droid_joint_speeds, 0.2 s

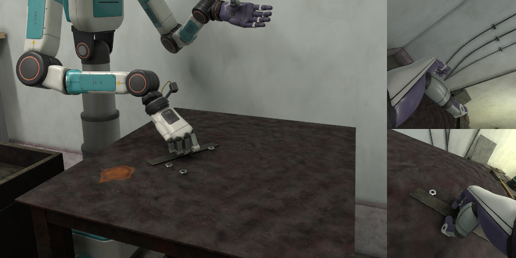R joints -2 19 -4 100 7 -56 42, 469 -266 -2, 8 23 -97, 89 -46 -3, 7, tips 18 27 105, 18 65 104, 7 33 71, -8 29 65, -17 31 57. L joints 21 29 -33 122 -5 -37 142, 556 31 375, 50 -86 12, -85 -47 22, 93, tips 15 10 122, 21 -103 119, 4 -105 123, -13 -106 119, -28 -102 98. Torso joints 392. Camera 844 -1114 383, -36 87 -32, 92 38 0

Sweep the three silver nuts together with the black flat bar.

[0.34, 0.07, -0.01, -0.38, 0.17, 0.06, -0.12, 1.00, 0.000, 0.000, 0.000, 0.000, 0.000, 0.000, 0.000, 0.000, 0.000, 0.000, 0.000, 0.000, 0.000, 0.000, 0.000, 0.00, 0.00, 0.00, 0.00, 0.00, 0.00, 0.00, 0.00, 0.000, 0.000, 0.000, 0.000, 0.000, 0.000, 0.000, 0.000, 0.000, 0.000, 0.000, 0.000, 0.000, 0.000, 0.000, 0.000]
